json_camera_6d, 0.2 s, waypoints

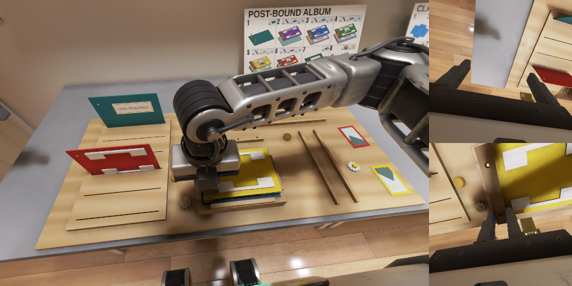R -15 89 393, 0 61 79, 99 -9 7, 21. L -480 -54 356, 0 62 78, 99 -9 7, 110. Base. Head -7 52. Camera 462, 0 -62 -79
{"right": {"position": [-0.015, 0.089, 0.393], "rotation": [-0.113, -0.787, 0.606, 0.994, -0.090, 0.068], "gripper": 0.021}, "left": {"position": [-0.480, -0.054, 0.356], "rotation": [-0.109, -0.779, 0.617, 0.994, -0.087, 0.066], "gripper": 0.110}, "base": [0.000, 0.000, 0.000], "head": [-0.123, 0.905]}

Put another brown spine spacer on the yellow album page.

{"right": {"position": [-0.015, 0.094, 0.400], "rotation": [-0.113, -0.788, 0.606, 0.994, -0.089, 0.069], "gripper": 0.000}, "left": {"position": [-0.480, -0.054, 0.356], "rotation": [-0.109, -0.779, 0.617, 0.994, -0.087, 0.065], "gripper": 0.110}, "base": [0.000, 0.000, 0.000], "head": [-0.123, 0.904]}
